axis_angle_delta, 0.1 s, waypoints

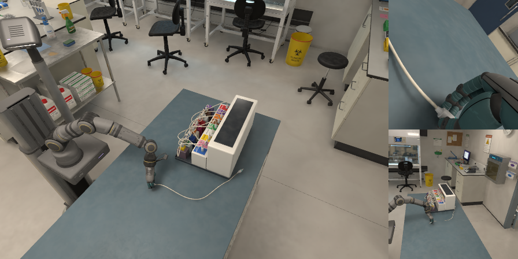R 579 95 870, 0 -1 -100, 37 -93 1, 7, tips 13 29 104, 21 48 105, 7 49 105. Base. Camera 1097 -364 1977, -34 60 -72, 87 48 -1

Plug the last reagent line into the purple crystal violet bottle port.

position: 7.5 -7.3 2.0; rotation: -0.54 -0.39 0.75 23.9; gripper: 0.0; thumb: 0.5 3.5 -2.0; index: -0.5 -1.7 -0.7; middle: -0.3 -1.9 -1.0
base: 0.0 -0.1 0.0
